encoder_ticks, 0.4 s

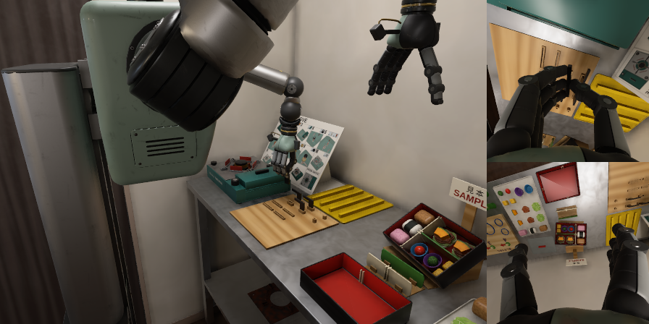R joints 140 13 -126 88 -72 49 67, 550 -102 1334, 0 0 -100, 0 100 0, 126, tips 0 -75 145, 23 74 147, 0 74 147, -23 74 147. L joints 90 53 -111 87 -73 4 -36, 518 375 981, -9 -1 -100, 94 34 -9, 1, tips 0 10 144, 23 -8 146, 0 -8 146, -23 -7 147. Torso joints 888. Base. Camera 8 -621 1432, 31 89 -34, 94 -34 -3
3640,2198,616,3047,1231,2604,2807,126,0,-75,145,23,74,147,0,74,147,-23,74,147,3075,2650,784,3042,1221,2099,1640,1,0,10,144,23,-8,146,0,-8,146,-23,-7,147,888,0,0,2048

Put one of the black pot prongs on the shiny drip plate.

3638,2200,617,3049,1233,2600,2809,126,0,-75,145,23,74,147,0,74,147,-23,74,147,3136,2755,761,3070,1201,2097,1934,0,0,-10,134,23,3,142,0,2,142,-23,4,142,890,0,0,2048
